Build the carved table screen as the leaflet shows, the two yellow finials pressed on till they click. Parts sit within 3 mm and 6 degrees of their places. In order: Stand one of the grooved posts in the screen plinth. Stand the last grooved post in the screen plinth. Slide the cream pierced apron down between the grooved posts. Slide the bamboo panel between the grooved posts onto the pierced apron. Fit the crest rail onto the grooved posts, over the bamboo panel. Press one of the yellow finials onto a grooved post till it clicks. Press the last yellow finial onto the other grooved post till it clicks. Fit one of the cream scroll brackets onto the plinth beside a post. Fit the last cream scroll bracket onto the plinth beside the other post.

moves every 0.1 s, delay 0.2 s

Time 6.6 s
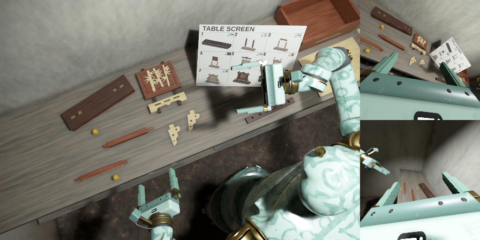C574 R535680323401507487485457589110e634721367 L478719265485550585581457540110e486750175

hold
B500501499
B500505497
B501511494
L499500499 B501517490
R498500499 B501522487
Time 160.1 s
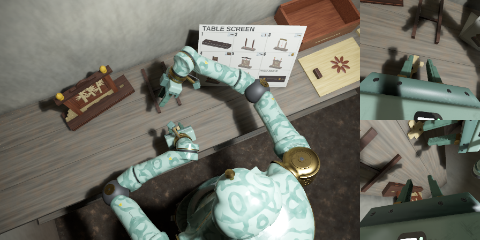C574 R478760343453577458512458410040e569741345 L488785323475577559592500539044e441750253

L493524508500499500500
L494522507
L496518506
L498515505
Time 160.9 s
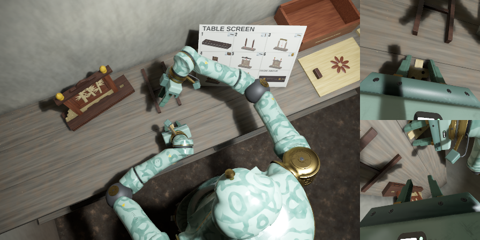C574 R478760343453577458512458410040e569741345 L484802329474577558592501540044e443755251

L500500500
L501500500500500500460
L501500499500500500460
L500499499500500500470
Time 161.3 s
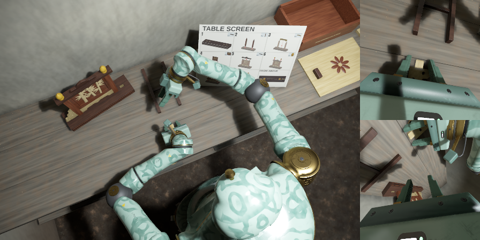C574 R478760343453577458512458410040e569741345 L484802329474577558592501540030e443755251

hold
hold
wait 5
R504499500506495503497 L500494500
R509499500513489507500 L500488500
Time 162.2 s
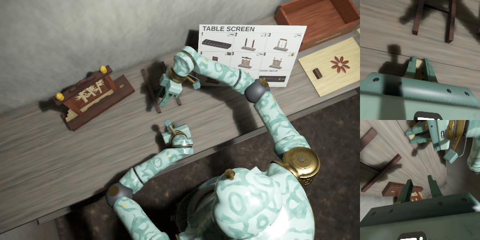C574 R478760343453577458512458410040e569741345 L484802329474577558592501540019e443755251

R512499500519484510500 L501483499
R514499501522482512500 L501480499
R514498501523481512500 L500479500
R514497501524480512497 L500478501500499499500
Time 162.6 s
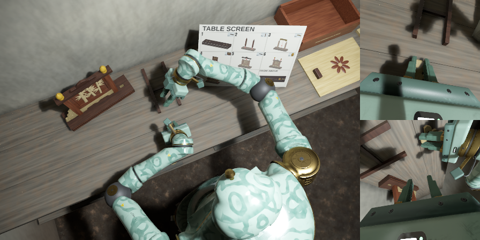C574 R482760344450581469536487408037e576741347 L484795329474577558592501540019e442752252

R514497501524480512500 L499477504501497497500
R514498500523480512500 L499476507501494494500
R514497500524480513500 L499474512501489489500
R514497501524480513500 L498473516502486486500
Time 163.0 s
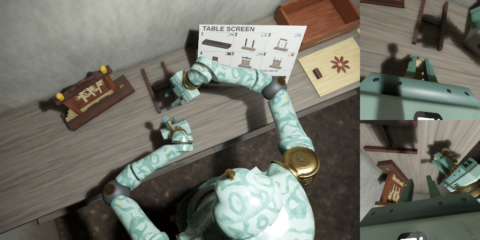C574 R488759344442580482561528426034e588741348 L484785331476578558590495544019e441748254

R513496500523480512500 L497473517503485485500
R513496499523481512500 L497473517503485485500
R513496500523481512500 L497472518503485485500
R514496500523480512500 L498474518504485484500
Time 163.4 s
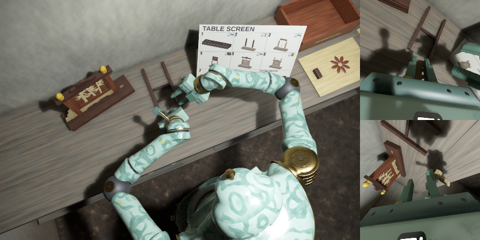C574 R494758344431572492569562464034e600743347 L482773338481580556574474562019e443744258

R514496498523480513500 L498482518504484484500
R512496498522482512500 L498491517503485485500
R511497498519484510500 L498499514502488487500
R508497499514488508500 L498505510502491491500
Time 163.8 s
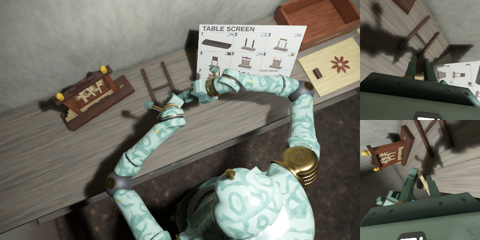C574 R500756344421561494560579509034e613744344 L481765346487581557548455575019e446741262

R504498499508493504500 L499504506502494495500
R502499499503497502500 L500502502
hold
R500500499500500500500 L500500499500500500500
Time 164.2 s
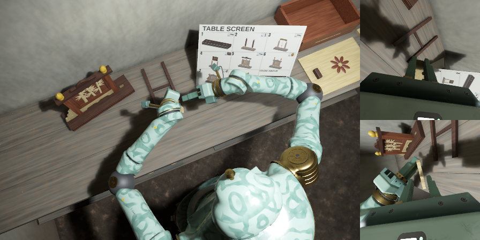C574 R503755344417555492551581528034e618743342 L481767350489581557537450578019e447743262

hold
hold
hold
R495505499501501500500
R488511498501502501500
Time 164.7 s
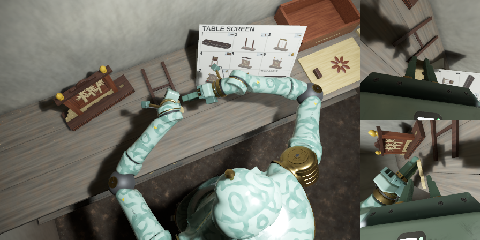C574 R503756344417555492551581528034e618743342 L481767349489581557537450578019e447743262

R484513498501502501500
R483512498
R485510498
R488508499
